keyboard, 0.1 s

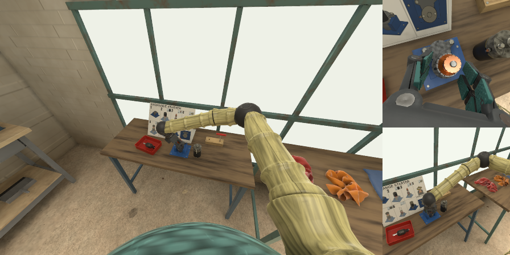R -99 718 668, 33 90 29, 66 0 -75, 62. Camera 826, 0 64 76, 100 0 0

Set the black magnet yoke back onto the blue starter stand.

> a1 r14 s2
